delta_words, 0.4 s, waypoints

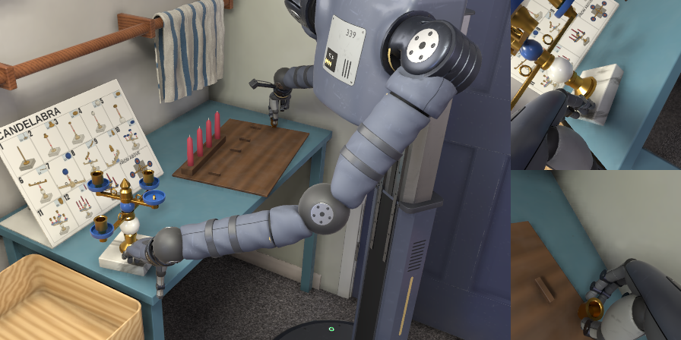R 91 837 1855, 0 100 0, -7 0 100, 21, tips 15 28 124, 24 64 125, 7 63 125, -10 40 62, -21 39 56. L -219 850 998, -17 98 10, 49 17 -85, 96, tips 15 12 123, 21 -106 124, 4 -106 125, -13 -107 122, -28 -104 102. Base. Camera 882, 1 49 87, 100 -3 0

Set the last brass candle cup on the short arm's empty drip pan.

R left 17 up 29 near 46 ccw 6 close 15t501512497i499493498m499494498r500501497l500500497 L right 1 down 3 near 1 tipright 1 close 1t500500500i500501500m500503501 B500500500
